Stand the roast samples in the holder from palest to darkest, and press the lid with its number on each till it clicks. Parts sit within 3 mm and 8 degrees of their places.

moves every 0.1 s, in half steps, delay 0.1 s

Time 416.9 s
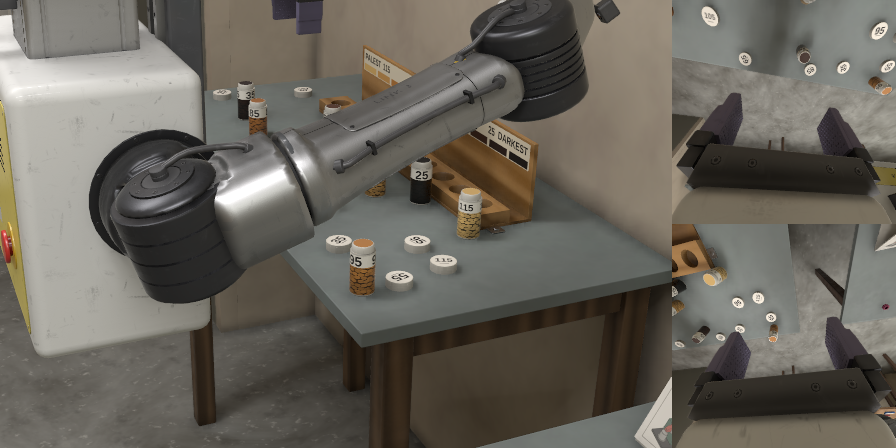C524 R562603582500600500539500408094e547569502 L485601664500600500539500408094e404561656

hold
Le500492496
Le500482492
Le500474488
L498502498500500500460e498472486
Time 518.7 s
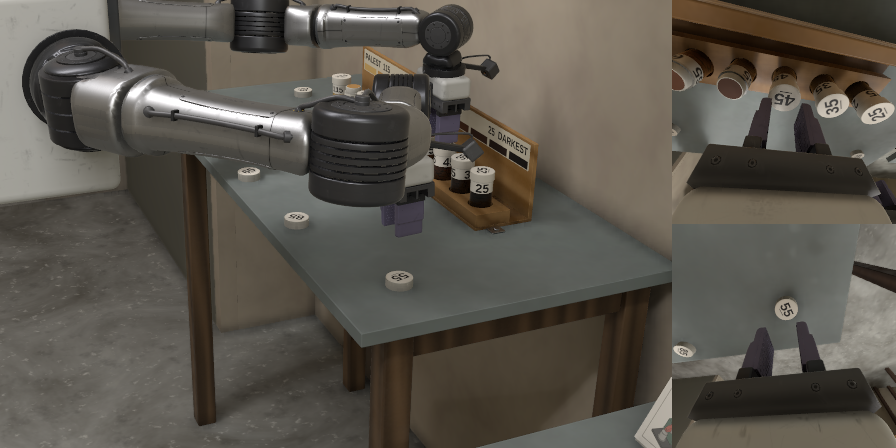C524 R523658587506600502539500408040e505598506 L542650671500600501539500408040e466611704

R494552494 L418514453
R498532498 L414518451
R500514498 L412522449
L412522447e480528524
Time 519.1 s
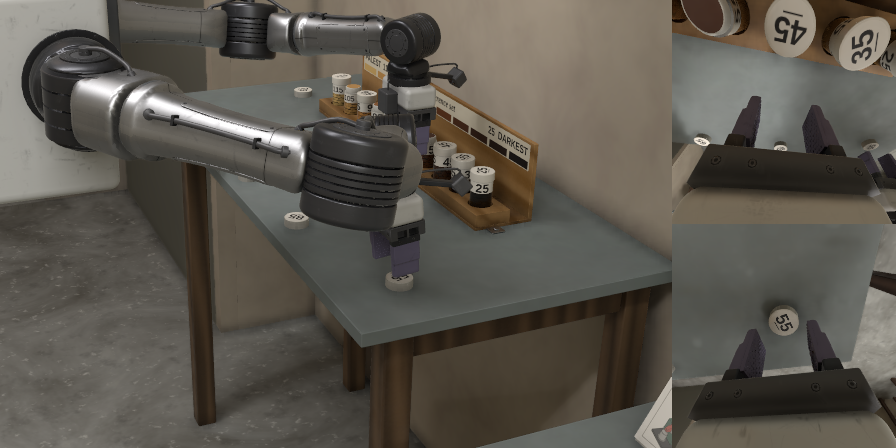C524 R522667586509600504539500408053e505602505 L526653662501600501539500408053e461618712

R500500500 L410526447e482524520
L412528449e484530512
L412528449e486534506
L412528447e488536500
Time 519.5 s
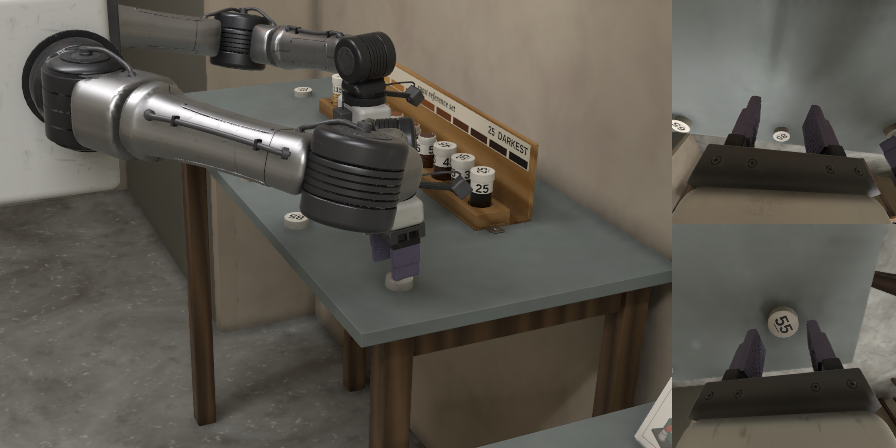C524 R522667586509600504539500408053e505602505 L507658651501600501539500408053e457623715

L416528449e492530496
L422526453
L438524463
L452522474
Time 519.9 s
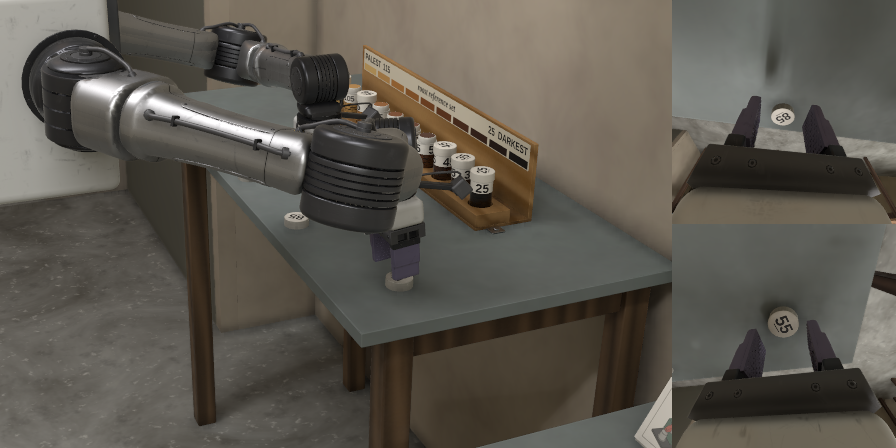C524 R522667586509600504539500408053e505602505 L491664641501600500539500408053e456629713

L472520484
R500500500 L488516492
hold
L500502500
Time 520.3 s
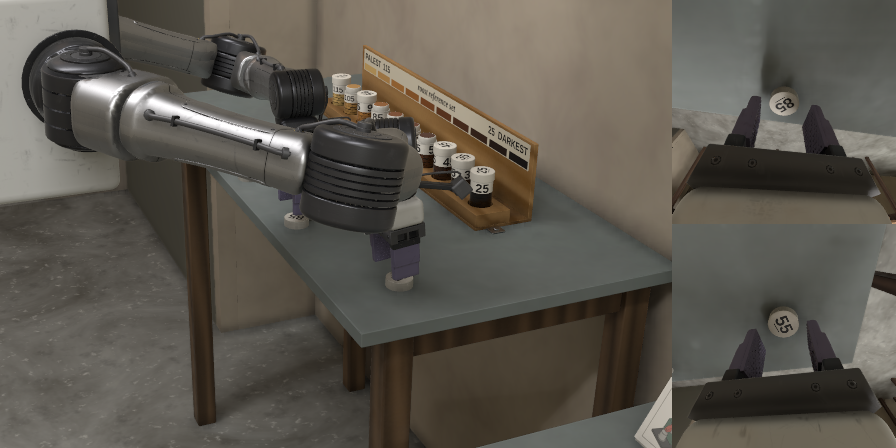C524 R522667585509600504539500408053e505602505 L486668638500600500539500408053e455632713

hold
hold
L500500500
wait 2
R500514500 L500514500
R500528500500500498500 L500528500
R498534500 L498534500
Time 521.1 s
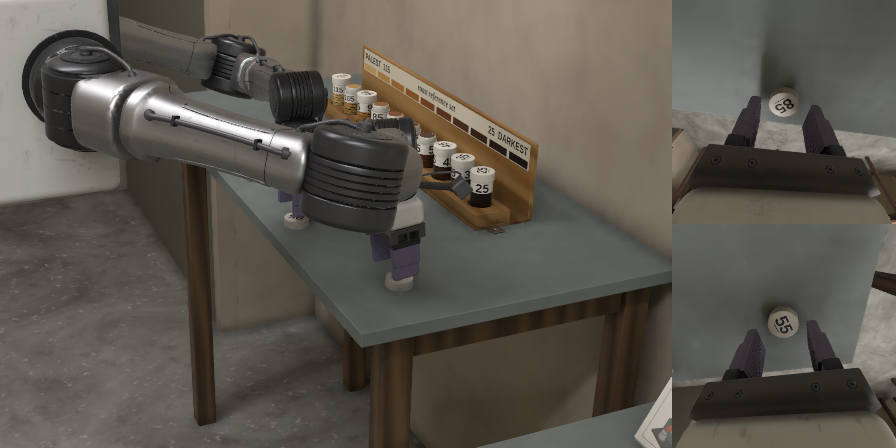C524 R522669585509600504539500408053e505603506 L486669638500600500539500408053e454633713

R498528500500500500477 L498528500498500500477
R500518500 L500518500
R502508500
hold
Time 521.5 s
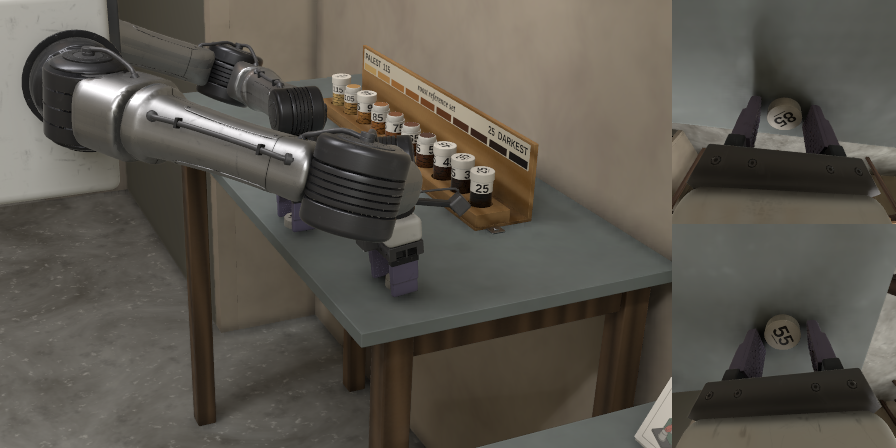C524 R522674585510599504539500408047e505605506 L485674638500600500539500408053e453636713

hold
hold
hold
hold
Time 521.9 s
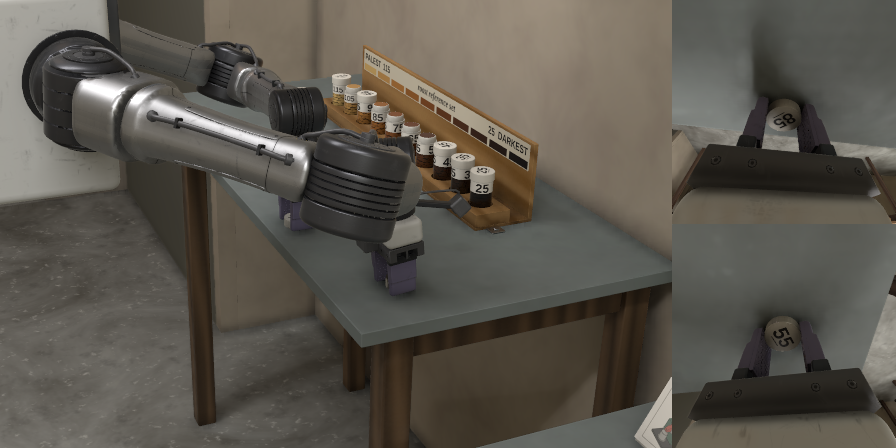C524 R522674585510599504539500408038e505605506 L485674638500600500539500408038e453636713

hold
R500488502 L502488502500500500490
R502474508 L504474508
R506460524 L510462522
R508454544 L516456540
R511456570e535478560 L525458564
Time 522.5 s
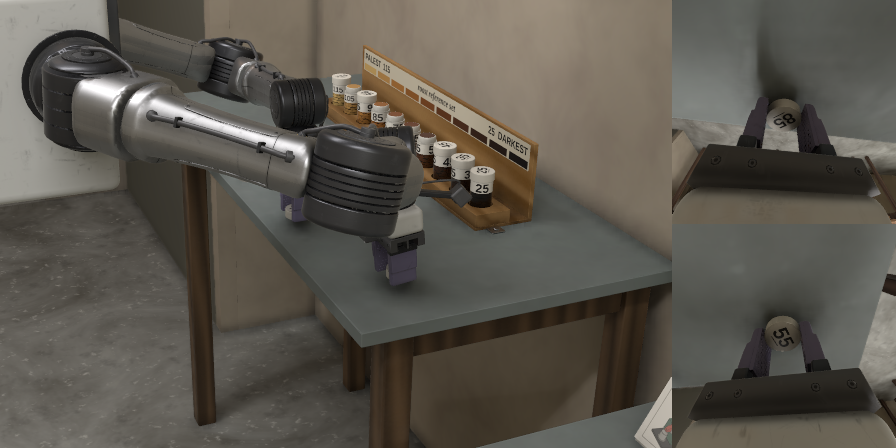C524 R522668588510599504539500408038e507603509 L487669641500600499539499408038e453632716

R515462590e541478580 L533462580e478462552
R519468604e543482592 L537468594
R519470610 L539470600
R519476612 L541478604
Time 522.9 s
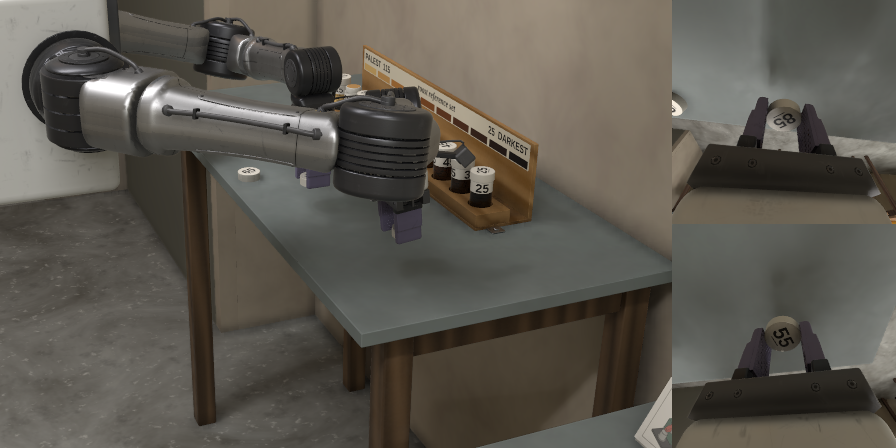C524 R526661607509599504539500408038e516599528 L493661658500600499539499408038e447625727

R519474614 L541476604
R521476612 L541478604
R521478612 L541482602
R519482612 L541482602
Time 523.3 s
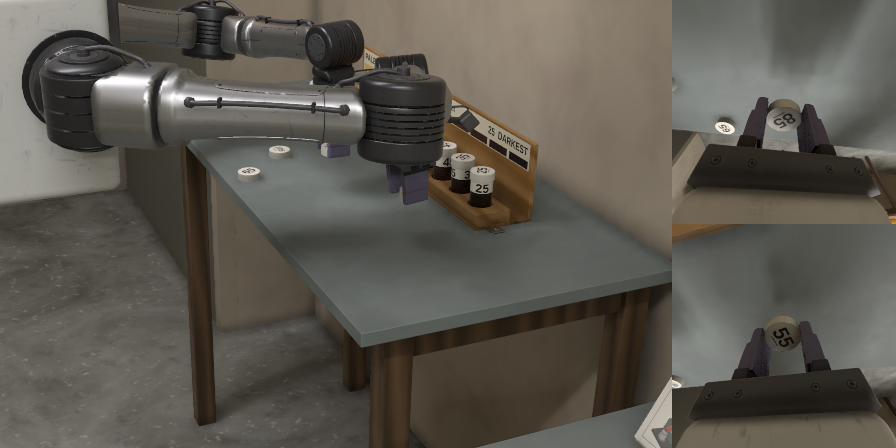C524 R530656631509600504539500408038e520598551 L502656679500600499539499408038e441620734

R519482612 L541484602
R521482612 L541482604
R521482612 L541482604
R519484612 L541484604
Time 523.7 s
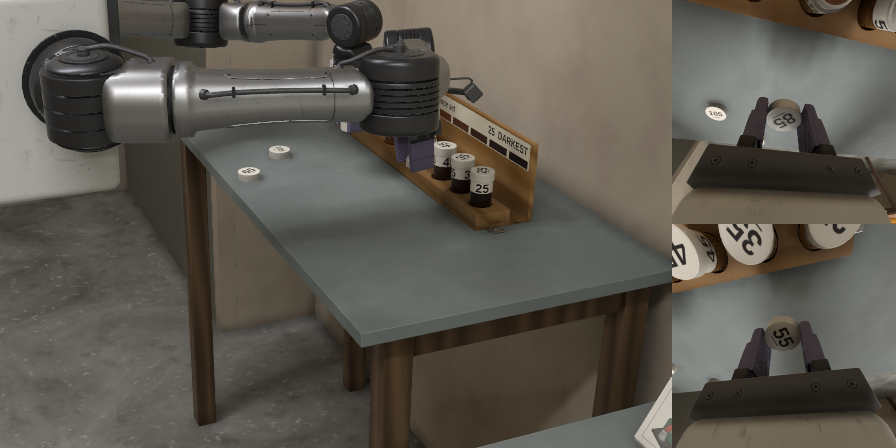C524 R533652654509600503539500408038e518597575 L510653701500600499539499408038e438616738

R519486612 L541486600
R519488606 L539486596e510476498
R519488598 L535486588e512474496
R515490580 L529488572
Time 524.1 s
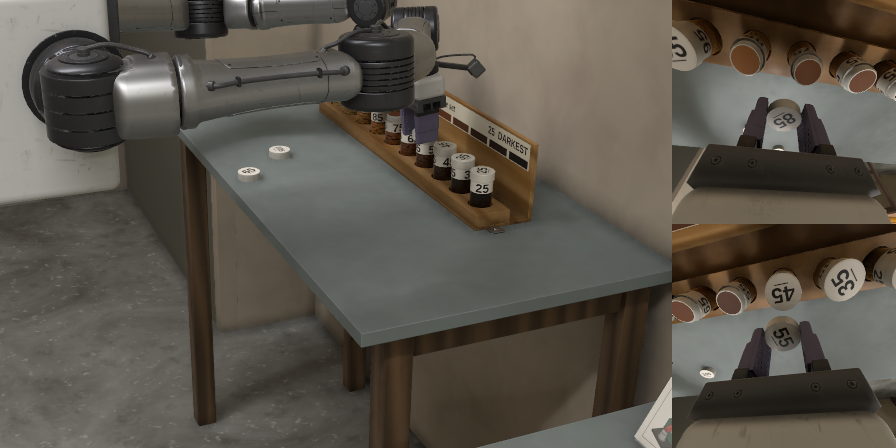C524 R537649677509600503539500408038e510598599 L518650722500600499539499408038e439611738

R512492558 L522490552
R508494532 L514490528
R506494514 L508492512
hold
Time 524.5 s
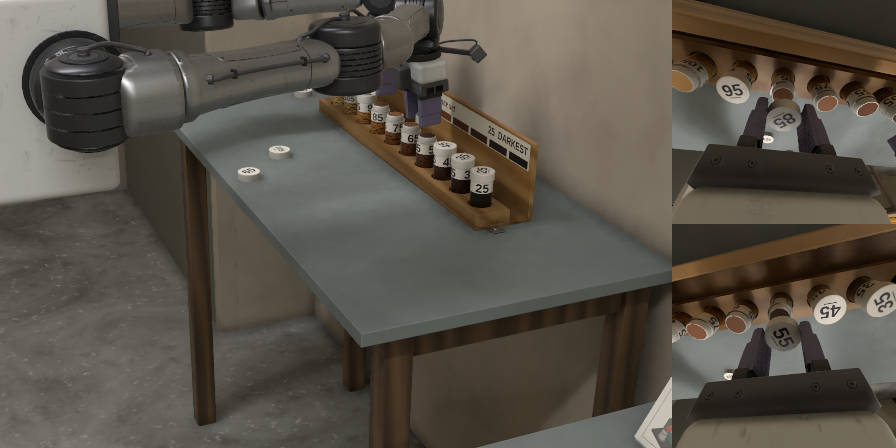C524 R539647688509599504539500408038e503598611 L522647732500600499539500408038e441609737

L500500500
R500502500
hold
hold
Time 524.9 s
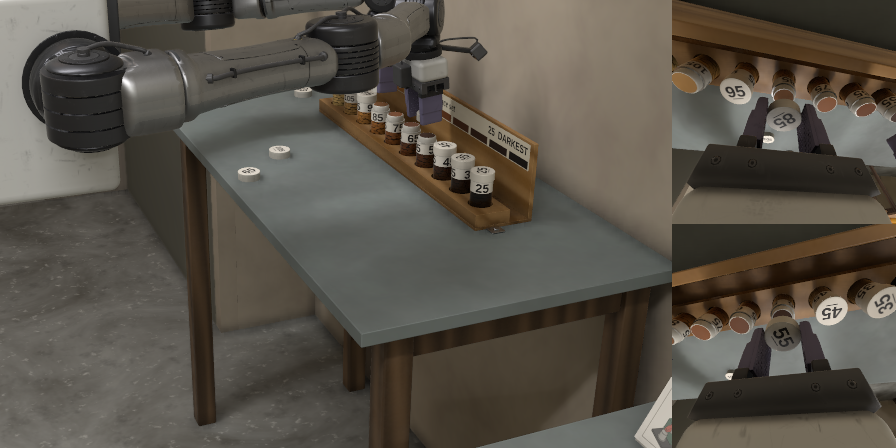C524 R539647688510599504539500408038e502598611 L522647732500600500539500408038e441609737

hold
hold
L500516500
L502532502
L500542500
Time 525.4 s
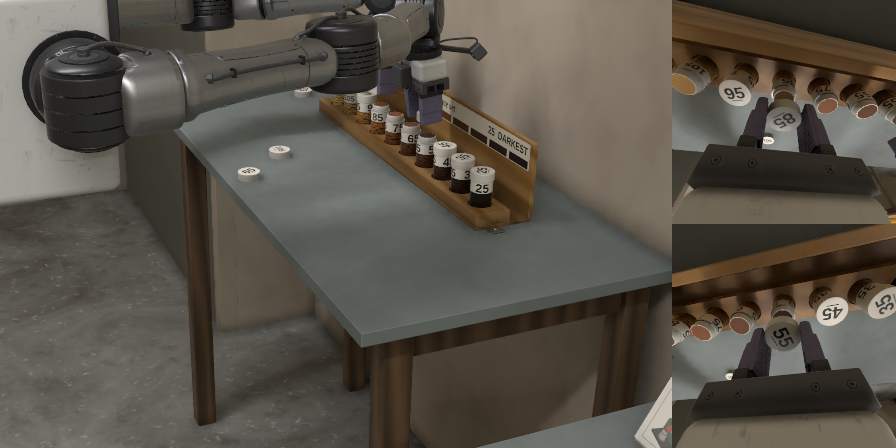C524 R539647688510599504539500408038e503598611 L522650732500600500539500408038e441610737

L500538500
L500528500
L500518502500500500510
L502508500
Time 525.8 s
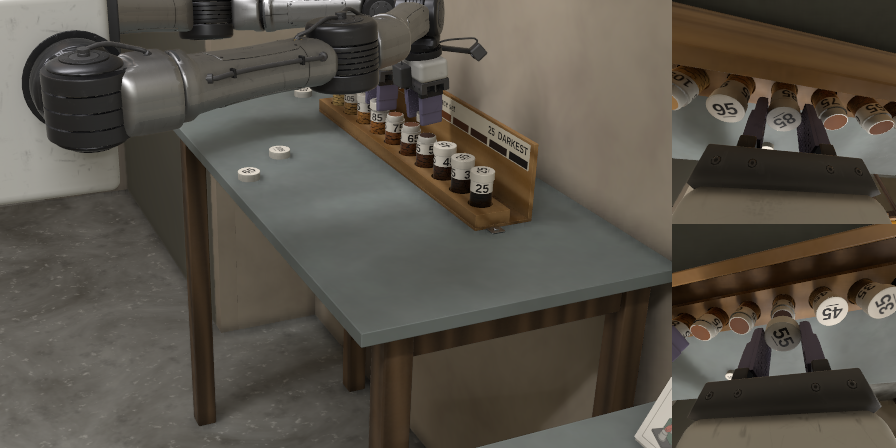C524 R539647688510599504539500408038e503598611 L522656732500600500539500408038e441613736

hold
hold
hold
hold
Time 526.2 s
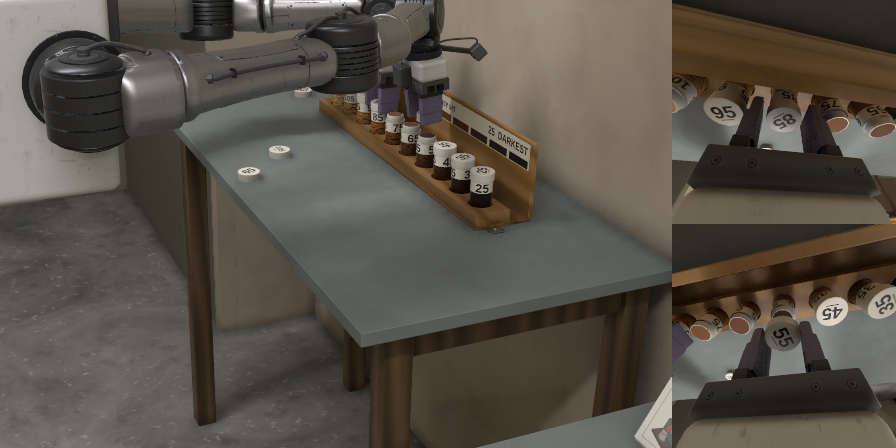C524 R539647688510599504539500408038e503598611 L522657732500600500539500408048e441614736

L500496500
L500484500
L498472500
L500476502
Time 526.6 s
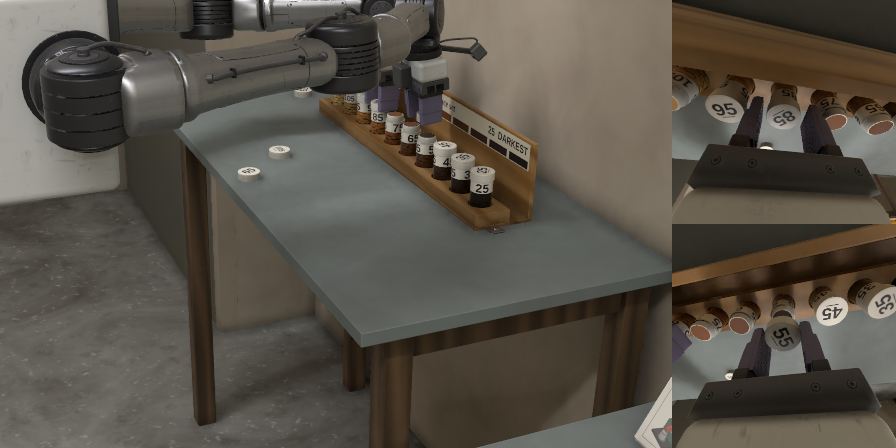C524 R539647688510599504539500408038e503598611 L522654732500600500539500408048e441612736

hold
hold
L500500498500500500472
hold
L500500500
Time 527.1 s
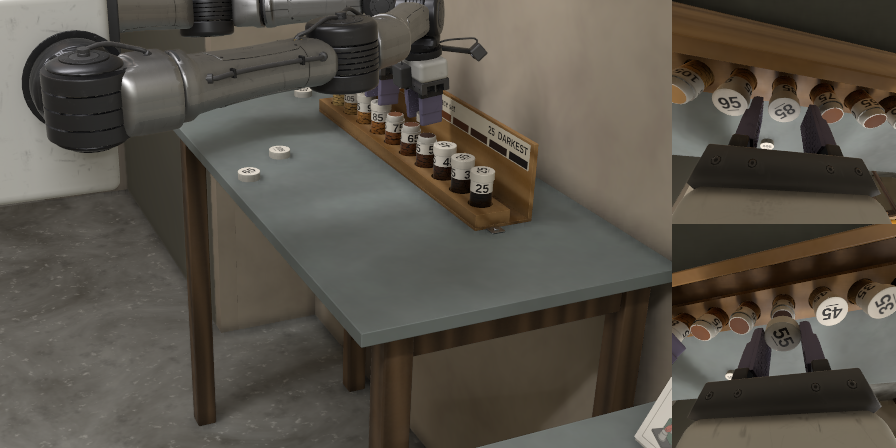C524 R539647688510599504539500408038e503598611 L522653732500600500539500408048e441612736

hold
hold
hold
L500504500
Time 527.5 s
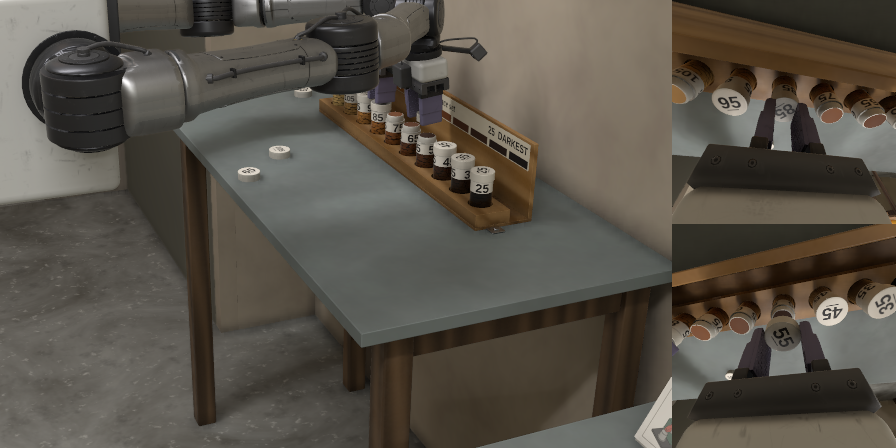C524 R539647688510599504539500408038e503598611 L522653732500600500539500408020e441612736

L498518498
L496532498
L494540498
L492550496
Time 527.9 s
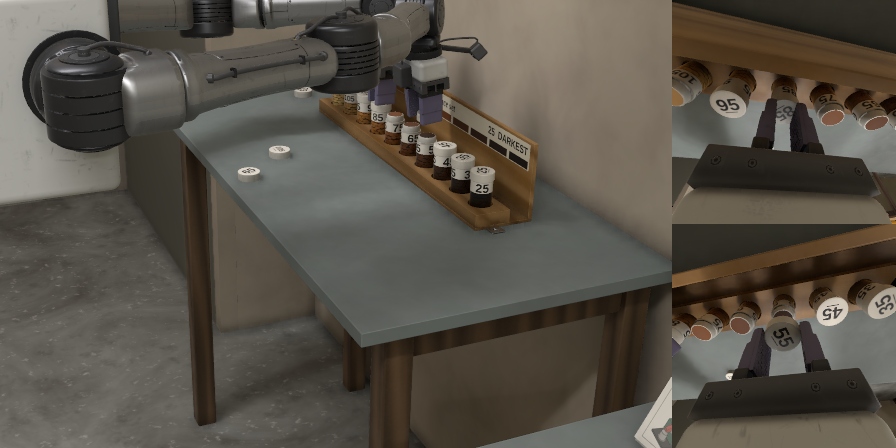C524 R539647688510599504539500408038e503598611 L522654732501600500539499408020e440613737

L490552496
L492546498
L494524498
L498502500e504492498
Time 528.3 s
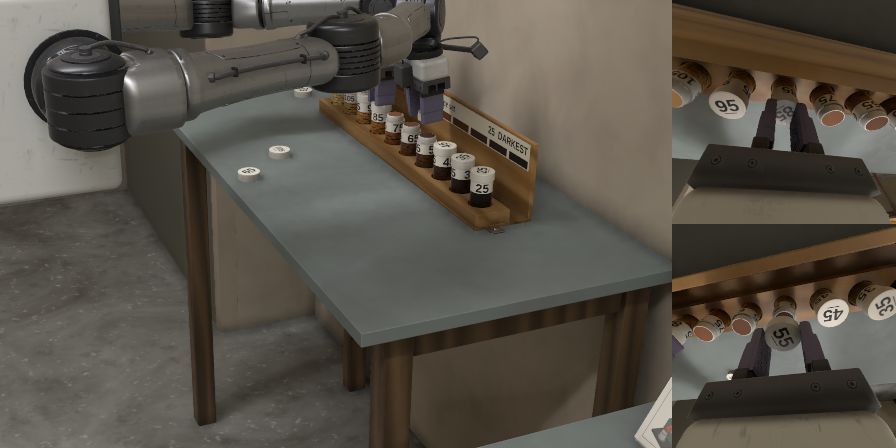C524 R540647688510599504539500408038e503598611 L522654732501600500539499408020e440613737

L500498500
L500496500
hold
hold
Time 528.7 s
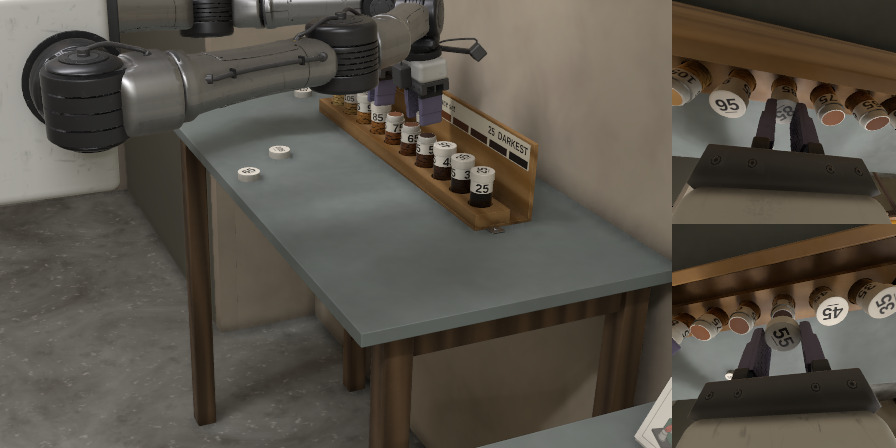C524 R539647688510599504539500408038e503598611 L522654732500600500539500408020e441612736

R500500500 L498492500500500500533
R500500500 L494484498
L480482494
L464488488
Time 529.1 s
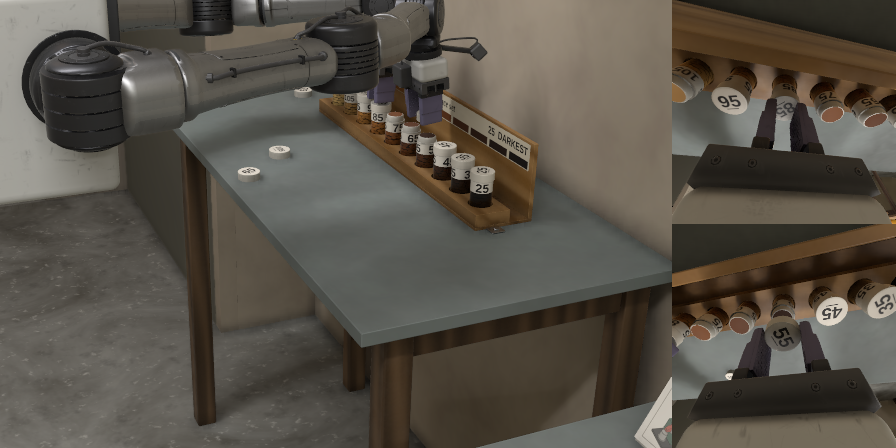C524 R539647688510599504539500408038e502598611 L521651732500600500539500408020e439611738

L440500481
L424510473
L412518469
L406526467e426512539
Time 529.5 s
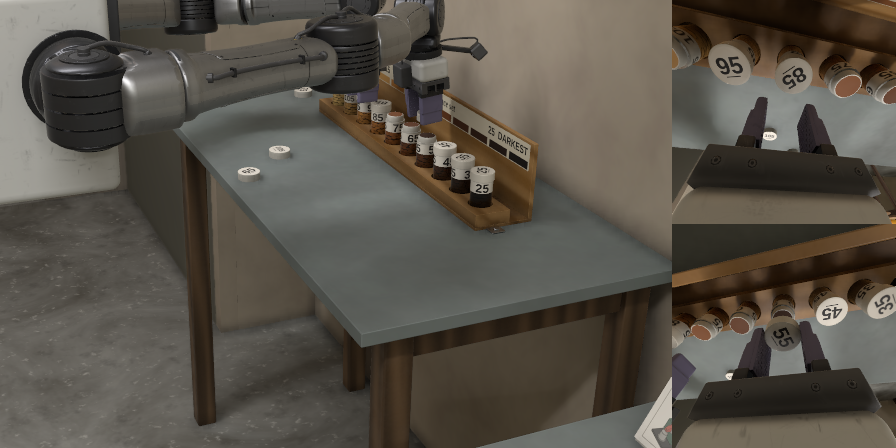C524 R539647688510599504539500408038e502598611 L509652727500600500539500408049e427614745

L404532467
L404536467
L408540467
L414538469
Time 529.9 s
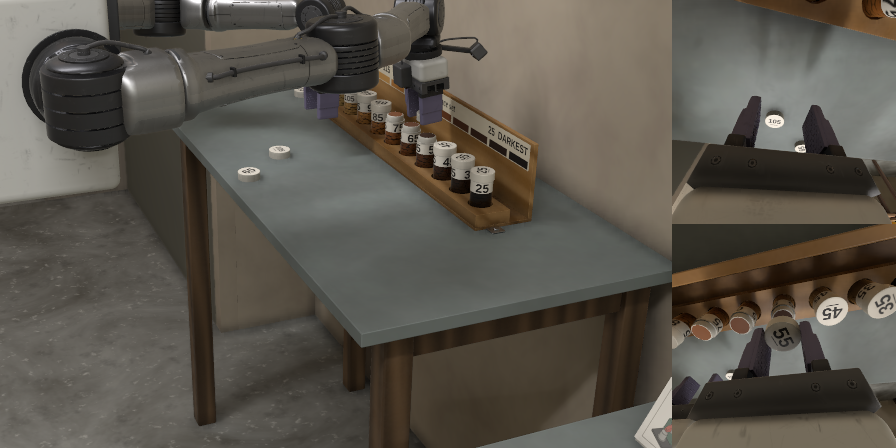C524 R539647688510599504539500408038e502598611 L489658720500600500539500408053e412617752

L432536475
L450534484
L470530490
L486522496
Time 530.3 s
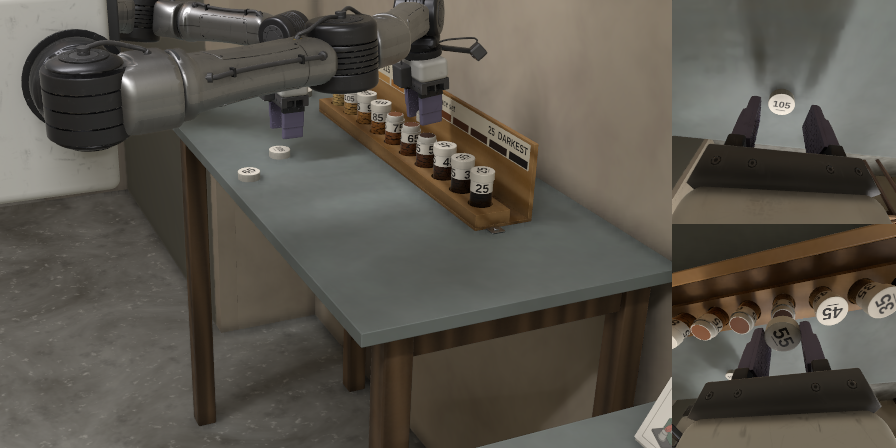C524 R539647688510599504539500408038e502598611 L476665716500600500539500408053e403619754

L496512498
hold
hold
L500500500
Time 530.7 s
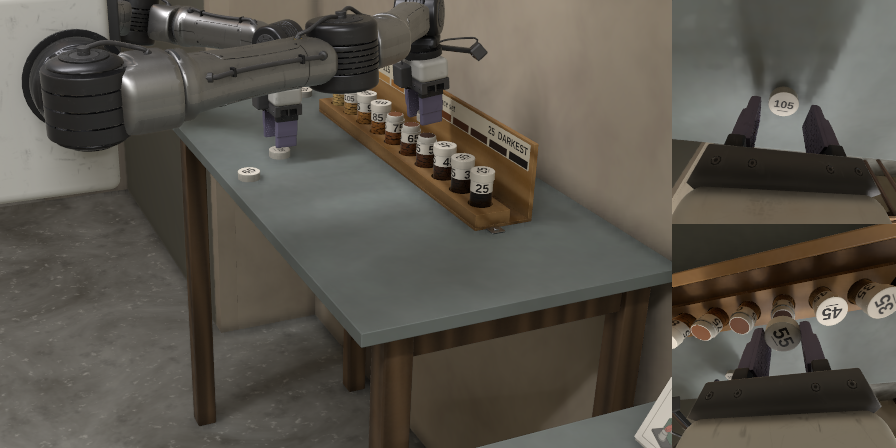C524 R539647688510599504539500408038e502598611 L475668715500600500539500408053e403620753

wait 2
R500516500 L500514500
R500532502 L498528500
R500542502 L498534498
R500538500 L500528500502500500477
R500528500 L502516500
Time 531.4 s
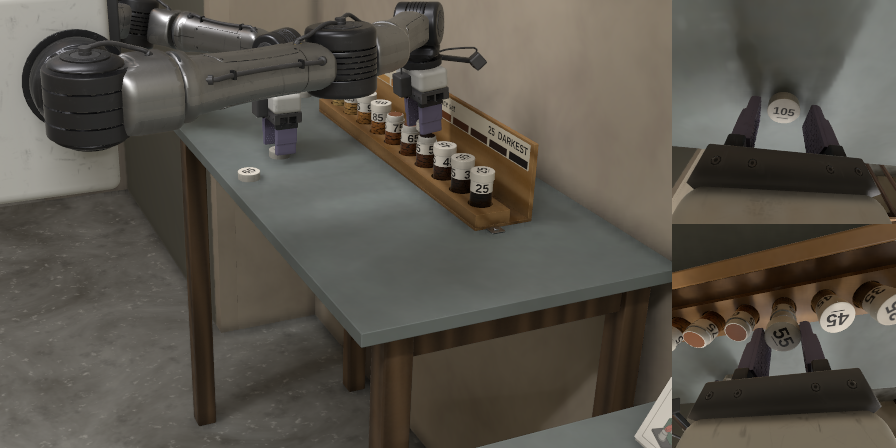C524 R539653688510599504539500408038e502602612 L475673715500600500539500408053e403622753

R500518500502500500510 L500508500
hold
R500504500500500500500
R500502500
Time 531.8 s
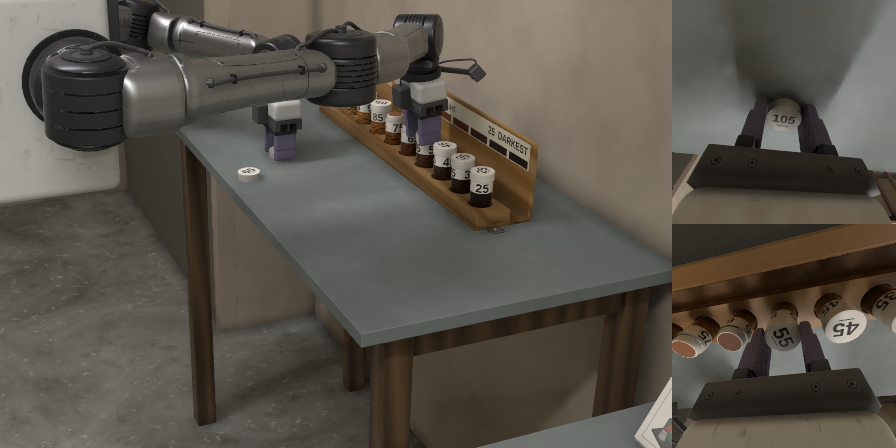C524 R539656688510599505539500408039e502603612 L475674715500600500539501408039e403623753

hold
hold
R500496500
R500482500
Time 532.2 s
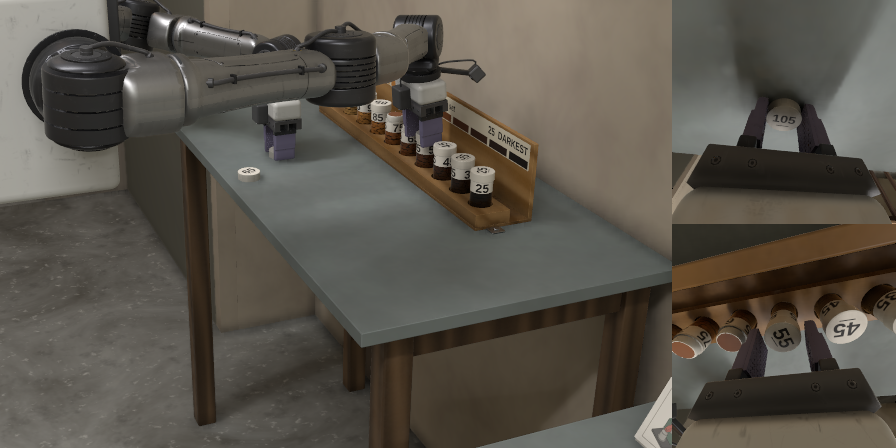C524 R539657688510599504539500408048e502603612 L475674715500600500539500408038e403623753

R504468502500500498500
R522472508506500486500
R536486514510500474500
R528496510508500480500
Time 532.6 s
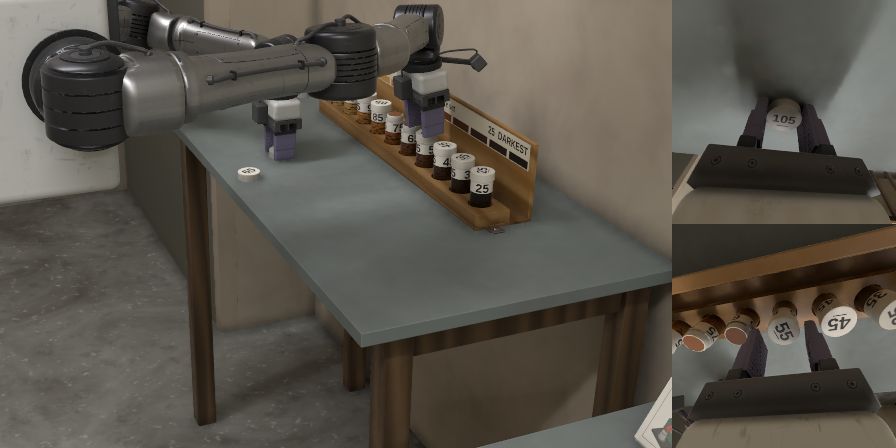C524 R542652689516598507539500408048e502600611 L475674715500600501539501408038e403623753

R512498506
R502500502502500498500
R500500500500500500472
R500500500500500500500
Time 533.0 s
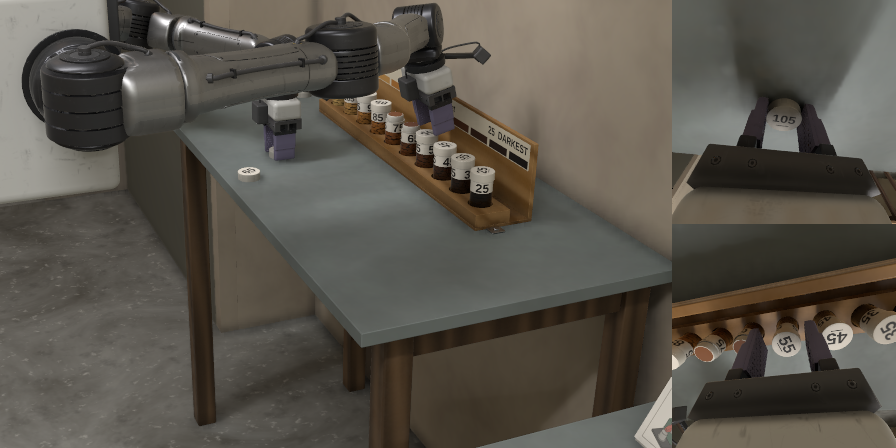C524 R544651691522597510539500408048e503600611 L475674715500600501539501408038e403623753

hold
hold
hold
hold
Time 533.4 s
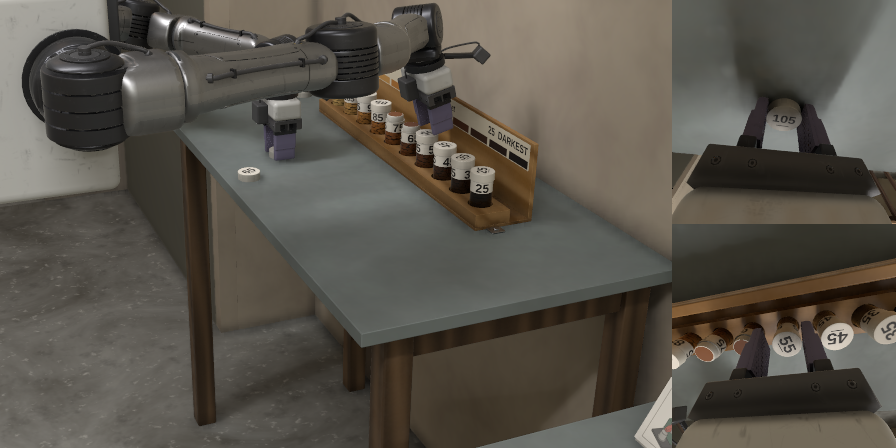C524 R544651691522597510539500408032e502600611 L475674715500600500539500408038e403623753

hold
hold
R500502498
R498518498
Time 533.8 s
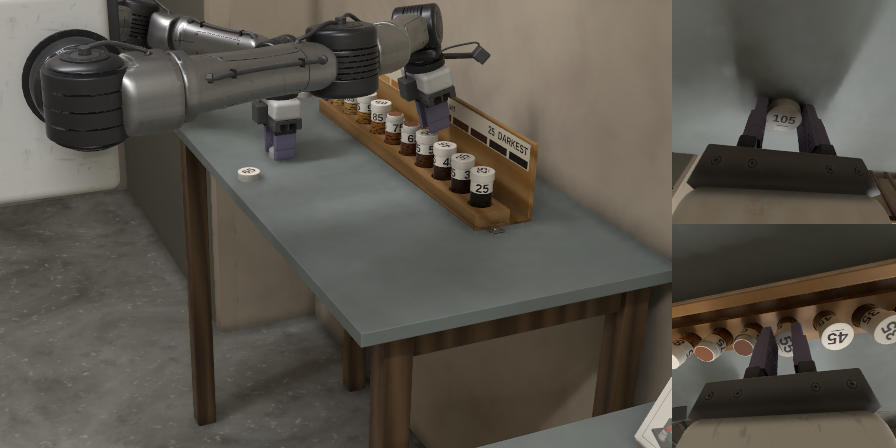C524 R544651691522597510539500408020e503600611 L475674715500600500539500408038e403623753

R498534496
R496540496
R494548494
R494550492
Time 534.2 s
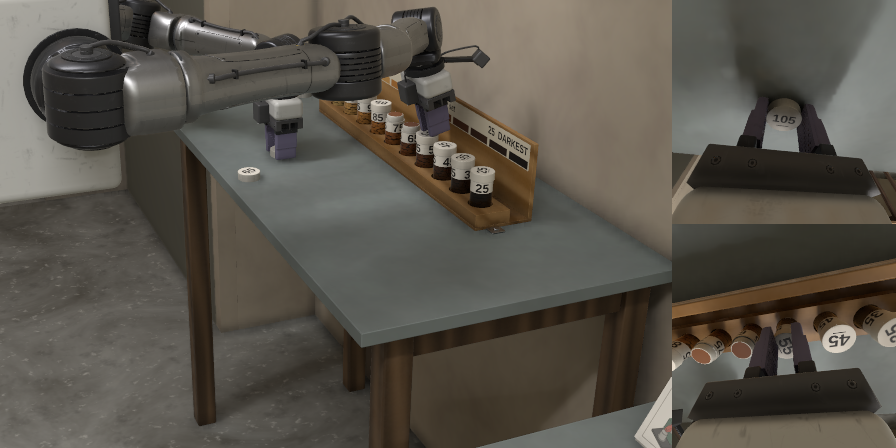C524 R544653690522597510539501408020e503601610 L476674715500600501539500408038e403623753

R494546494
R498524496
R500502500
R500496500
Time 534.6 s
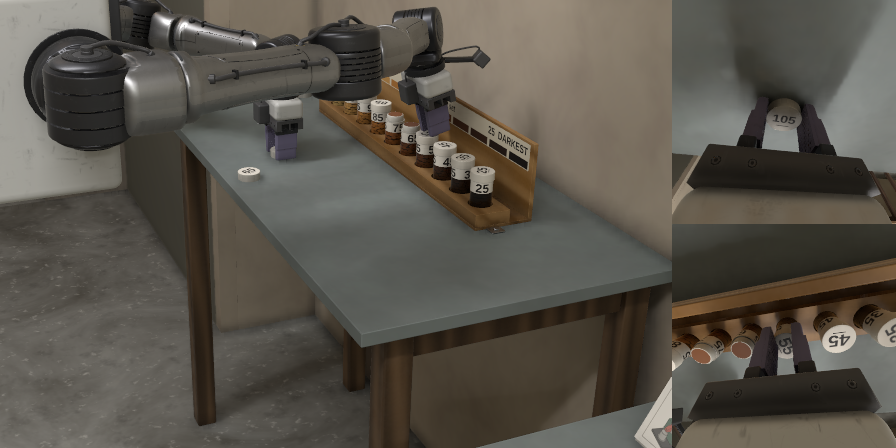C524 R544653690521597509539500408020e503601611 L475674715500600501539501408038e403623753

hold
hold
hold
R498490500500500500533 L502490502
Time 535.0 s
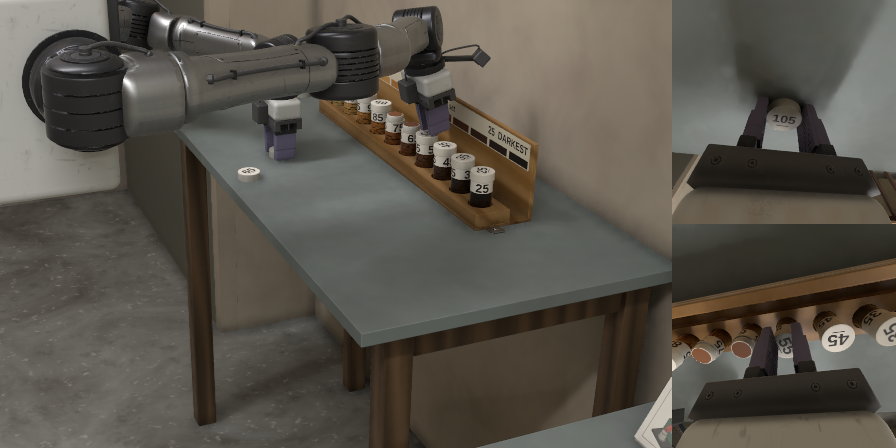C524 R544652690522597510539500408020e503601611 L475674715500600500539501408038e403623753

R492482500 L504476504
R480480500 L514464516e506480504
R462488498 L522460528e510474504
R438496497 L536458546
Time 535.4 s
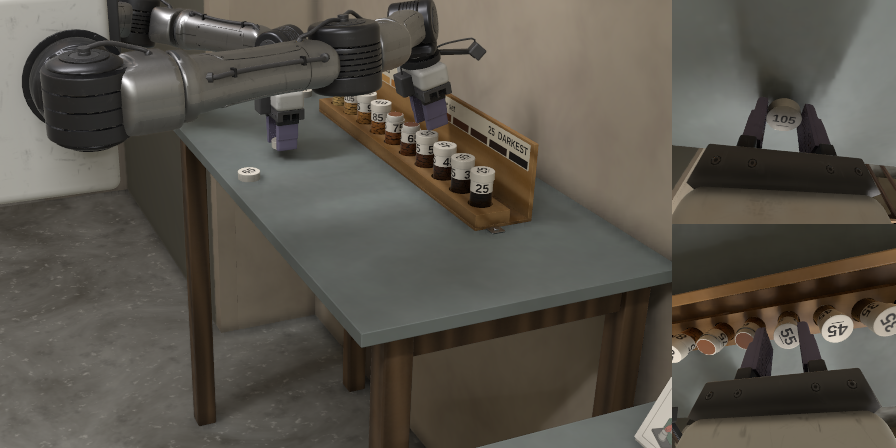C524 R540649690522597510539500408042e504598608 L478668718500600500539500408038e404619753

R418502497 L546456558
R406510497 L553456568
R400516495500500500500 L557458574
R396520495 L559460577
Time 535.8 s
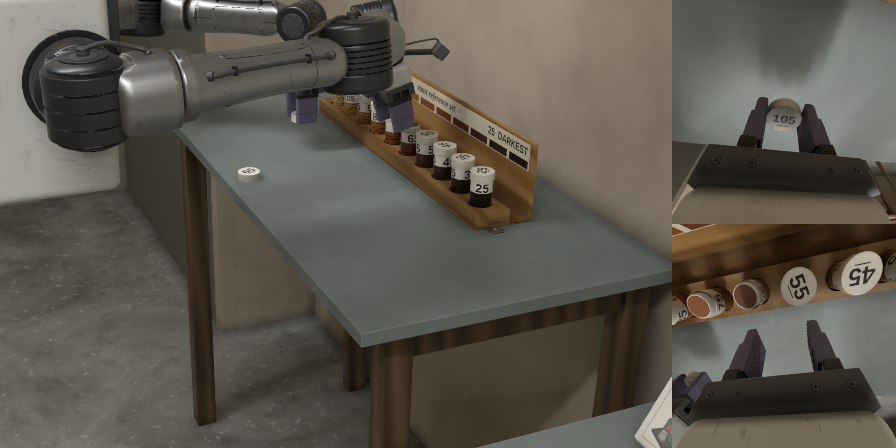C524 R522651689523597510539500408053e507596604 L488659732500600500539500408038e409615753

R394520495 L559462577
R394522497 L559464577
R396526497 L559468577
R396526495 L555474572
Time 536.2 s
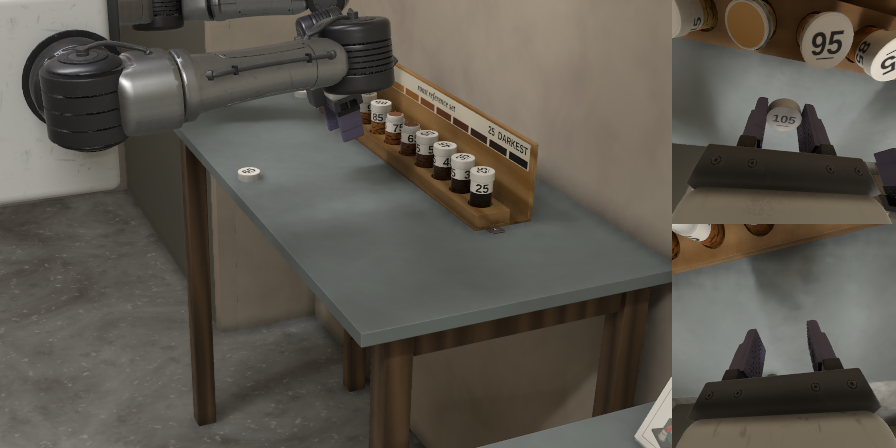C524 R500655688523597510539500408053e507597605 L500651748500600500539500408038e419612750

R396526495 L551480566
R396524495 L542484552
R396526497 L532488540
R402524497 L518492524
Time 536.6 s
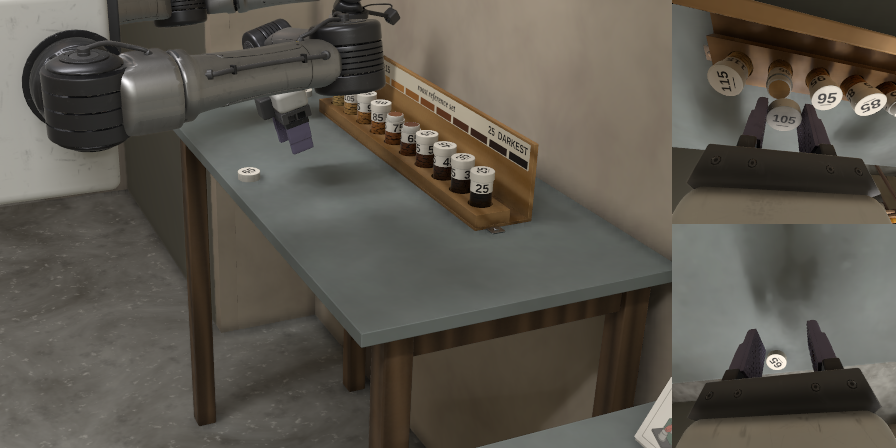C524 R479660687523597510539500408053e503599610 L509648759500600500539500408038e428609745

R408524495 L508496512
R426522495 L504498504
R446520498
R468516500
